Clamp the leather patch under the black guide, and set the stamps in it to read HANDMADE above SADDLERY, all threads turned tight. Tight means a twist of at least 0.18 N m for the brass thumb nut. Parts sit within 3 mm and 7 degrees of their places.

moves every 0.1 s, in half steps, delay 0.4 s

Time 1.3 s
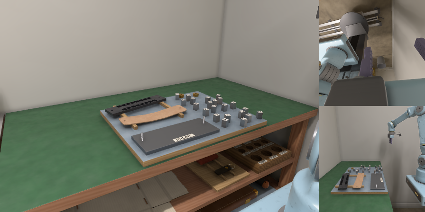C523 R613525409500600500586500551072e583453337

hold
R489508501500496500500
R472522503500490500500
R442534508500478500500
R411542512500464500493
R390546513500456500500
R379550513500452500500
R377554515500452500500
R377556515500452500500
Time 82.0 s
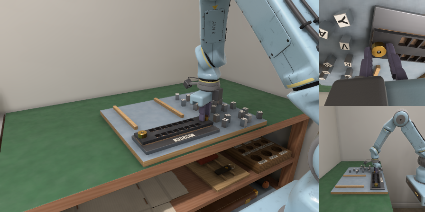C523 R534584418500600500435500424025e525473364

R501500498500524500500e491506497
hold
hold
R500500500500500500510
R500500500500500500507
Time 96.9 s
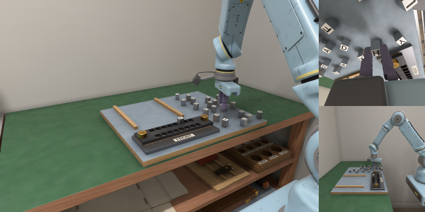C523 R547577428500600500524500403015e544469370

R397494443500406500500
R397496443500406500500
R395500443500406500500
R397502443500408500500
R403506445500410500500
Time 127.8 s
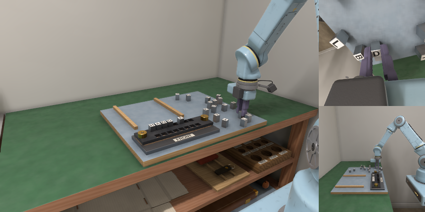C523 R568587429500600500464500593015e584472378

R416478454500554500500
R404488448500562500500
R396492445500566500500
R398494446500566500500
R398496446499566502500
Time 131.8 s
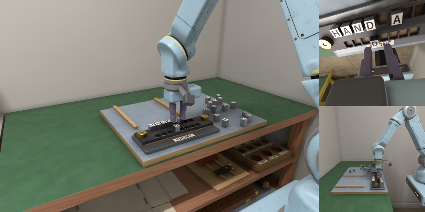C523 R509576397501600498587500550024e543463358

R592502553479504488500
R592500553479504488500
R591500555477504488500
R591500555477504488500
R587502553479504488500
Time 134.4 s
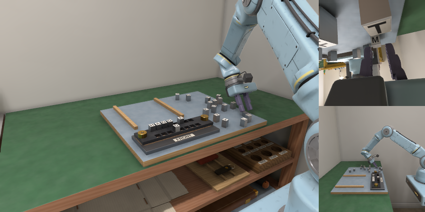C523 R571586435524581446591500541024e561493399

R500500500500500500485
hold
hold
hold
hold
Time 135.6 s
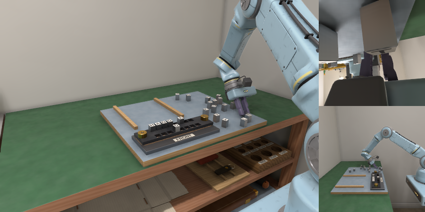C523 R571589435524581446591500541015e561495401

R500456500502500501500
R500472500508500503500e513476481
R502488501516498508500
R502496501528498512500
R501498503537498517500
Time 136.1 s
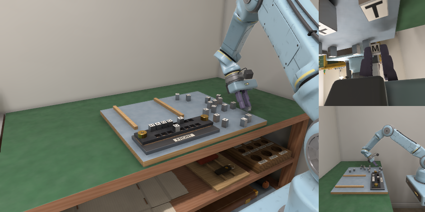C523 R571580435524581447591500541015e561489396

R501498503542498519500
R504498501543498521500
R501500503542496521500
R501500503542496521500
R501498503542498521500
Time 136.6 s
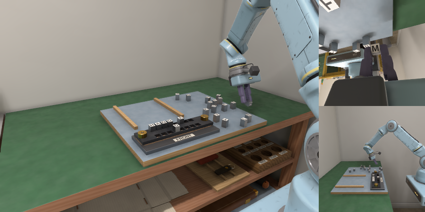C523 R571577435515593468590500543015e568478386

R503498503542498521500
R504500501542496521500
R504500501538496519500
R503500503534498518500
R501500503531498515500
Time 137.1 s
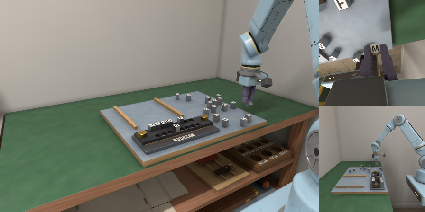C523 R572577436496600506589500545015e578468374

R502502501529498514500
R502500501528498516500
R503500503530498517500
R503500503534498518500
R501500503533496520500
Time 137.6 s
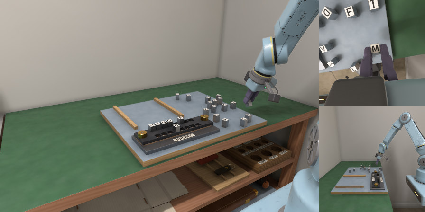C523 R572577436480590538588500548015e596467367

R502500501531496519500
R500502500528498516500
R499510502518498510500
R499522502509500505500
R498536499
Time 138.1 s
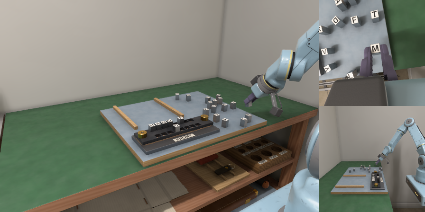C523 R573577436467574559587500549015e620477364

R498542499
R500534500
R500522500
hold
R500502500
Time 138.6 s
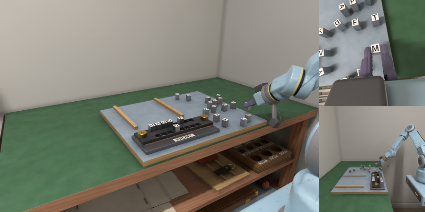C523 R573583436461561569587500550015e636493366

hold
hold
R500500500500500500510
R500500500500500500506
hold
hold
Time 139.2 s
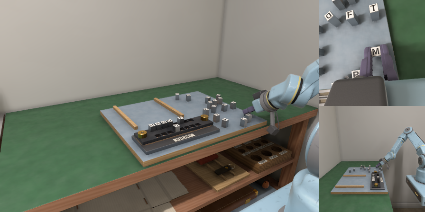C523 R573587437461561569587500550015e637495368

R500496500
R499486497
R497476497
R498470499500498500500
R500472500496494499500
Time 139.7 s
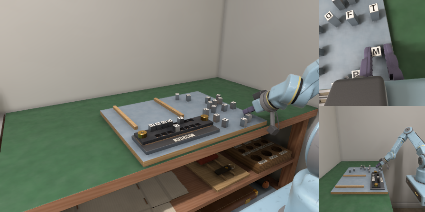C523 R573587437461561569587500550021e637495368

R500482500491484495500
R501494498486472491500
R503500499482460485500
R503500497479452480500
R503500497479446476500
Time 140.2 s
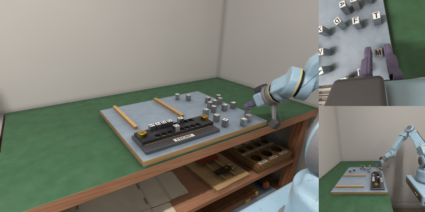C523 R572580436459563566585500553021e634488363

R506500496479442474500
R505500498481440470500e463492534
R505502498486440468500
R503500497490440467500
R505500498493442466500
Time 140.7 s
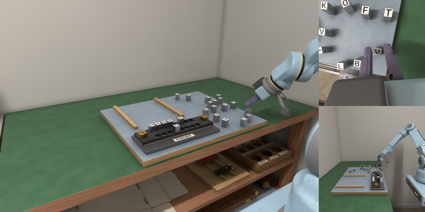C523 R573580435451580533555499584021e630486366

R504500499498442463500
R504500501502440465500
R504500499505440466500
R504500501509444469500
R502500501508458475500
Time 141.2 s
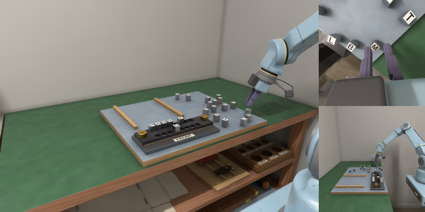C523 R575580435469595501501499600021e617483375

R504500501506470483500
R502504501503484491500
R501508498
R500508500
hold
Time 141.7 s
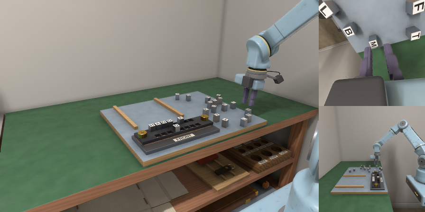C523 R576580435498600499454500589021e607479378

hold
hold
R501500496
R502502494
R502502494
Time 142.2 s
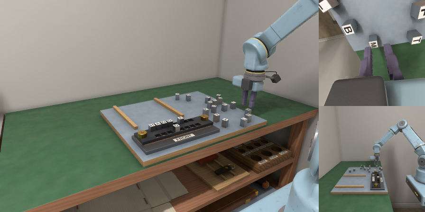C523 R576581435500600500450500587021e606480379

R504500495500502500500
hold
R501500498
hold
hold
R500508500
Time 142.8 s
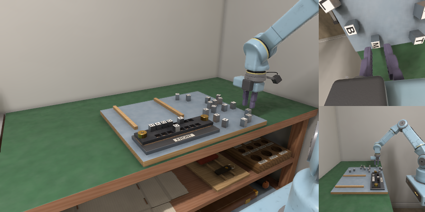C523 R577581434500600500451500587021e606479378

R499516502
R499522502
R500522500
R500516500
R500510500500498500489
